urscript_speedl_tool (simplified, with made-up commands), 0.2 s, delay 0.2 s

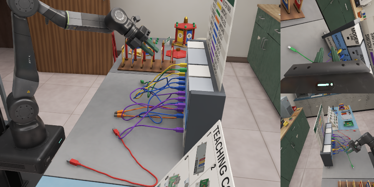R 63 392 1114, 75 66 2, 60 -66 -46, 25. Base. Camera 591, 0 48 88, 100 0 0

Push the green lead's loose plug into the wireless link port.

speedl(in_tool([0.022, -0.120, 0.049, 1.09, 0.35, -0.41]), a=5)
rq_move(197)
set_base([0.000, 0.000, 0.00])
